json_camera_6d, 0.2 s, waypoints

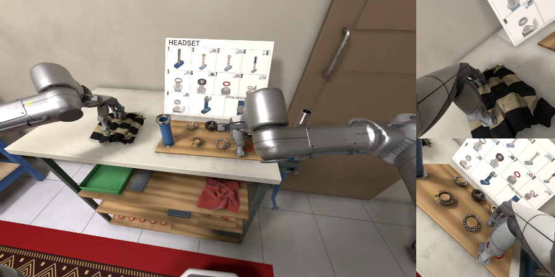R 91 23 535, 0 74 67, -8 -67 74, 29, tips 15 19 122, 17 82 123, 7 47 81, -11 43 72. L -359 -59 610, 0 74 67, -9 67 -74, 84, tips 10 -1 134, 25 -101 135, 6 -101 135, -11 -101 131. Base. Head 5 42. Camera 388, 0 -74 -67
{"right": {"position": [0.091, 0.023, 0.535], "rotation": [-0.997, 0.057, -0.058, -0.081, -0.669, 0.739], "gripper": 0.029, "thumb": [0.015, 0.019, 0.122], "index": [0.017, 0.082, 0.123], "middle": [0.007, 0.047, 0.081], "ring": [-0.011, 0.043, 0.072]}, "left": {"position": [-0.359, -0.059, 0.610], "rotation": [0.996, 0.059, -0.064, -0.088, 0.668, -0.739], "gripper": 0.084, "thumb": [0.010, -0.001, 0.134], "index": [0.025, -0.101, 0.135], "middle": [0.006, -0.101, 0.135], "ring": [-0.011, -0.101, 0.131]}, "base": [0.000, 0.000, 0.000], "head": [0.088, 0.732]}

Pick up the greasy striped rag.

{"right": {"position": [0.091, 0.026, 0.537], "rotation": [-0.996, 0.057, -0.070, -0.090, -0.668, 0.738], "gripper": 0.029, "thumb": [0.014, 0.020, 0.122], "index": [0.016, 0.082, 0.123], "middle": [0.007, 0.047, 0.080], "ring": [-0.011, 0.043, 0.071]}, "left": {"position": [-0.358, -0.054, 0.614], "rotation": [0.996, 0.060, -0.065, -0.088, 0.670, -0.737], "gripper": 0.084, "thumb": [0.011, -0.001, 0.134], "index": [0.025, -0.100, 0.135], "middle": [0.006, -0.101, 0.135], "ring": [-0.011, -0.102, 0.131]}, "base": [0.000, 0.000, 0.000], "head": [0.089, 0.731]}
